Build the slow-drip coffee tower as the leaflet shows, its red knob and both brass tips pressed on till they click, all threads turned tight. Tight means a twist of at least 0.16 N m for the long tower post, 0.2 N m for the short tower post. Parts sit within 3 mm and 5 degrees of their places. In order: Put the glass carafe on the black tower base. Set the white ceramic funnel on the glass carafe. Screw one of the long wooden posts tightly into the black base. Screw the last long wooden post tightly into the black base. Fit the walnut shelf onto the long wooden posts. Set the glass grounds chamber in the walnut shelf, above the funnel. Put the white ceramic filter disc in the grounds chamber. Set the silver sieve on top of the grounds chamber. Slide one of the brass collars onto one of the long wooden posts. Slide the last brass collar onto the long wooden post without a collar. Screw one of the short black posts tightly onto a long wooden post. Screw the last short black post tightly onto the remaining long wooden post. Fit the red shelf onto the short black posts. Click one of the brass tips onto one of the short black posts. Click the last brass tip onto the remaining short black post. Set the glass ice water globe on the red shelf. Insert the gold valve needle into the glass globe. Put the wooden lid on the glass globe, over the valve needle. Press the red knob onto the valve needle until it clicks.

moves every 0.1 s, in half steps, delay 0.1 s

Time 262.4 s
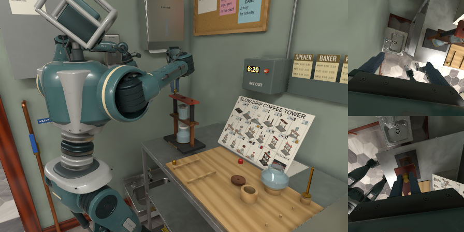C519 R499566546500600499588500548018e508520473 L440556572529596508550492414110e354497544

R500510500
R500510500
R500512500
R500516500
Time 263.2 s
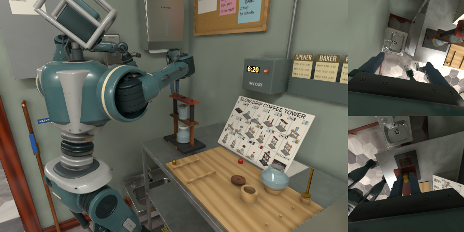C519 R499569546500600500588500548018e509521473 L440556572529595508550492414110e354497544

R500530500
R500528500
R500532500
R500536500
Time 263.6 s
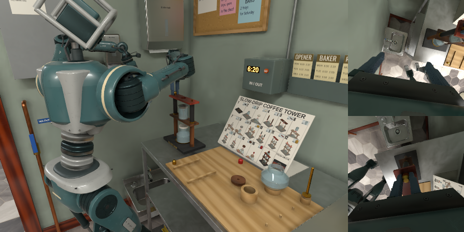C519 R499570546500600500588500548018e509522473 L440556572529595508550492414110e354497544

R501502502500500500500
R501500502498500499500
hold
hold
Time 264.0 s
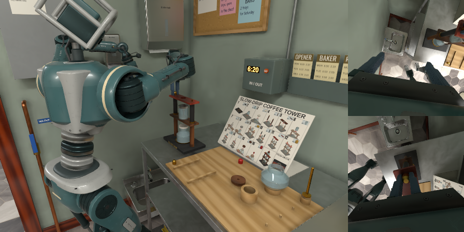C519 R499570546500600499588501548018e509522473 L441557572528596508550492414110e354497544

hold
hold
R500500500500500500513
R498500499
hold
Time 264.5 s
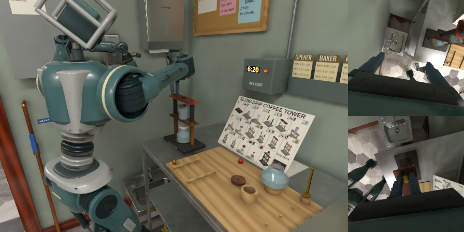C519 R499570546500600499588500548022e509522473 L440556572529596508550492414110e354497544

hold
R502494501
R501474498
R499454489
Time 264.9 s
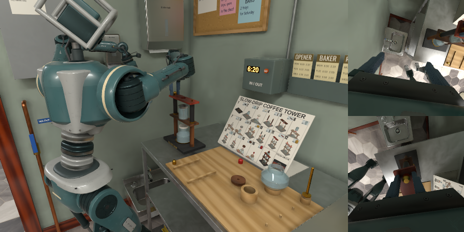C519 R499570546500600499588501548031e509522473 L440556572529596508550492414110e354497544

R497448464
R499458434
R499482402
R496504381
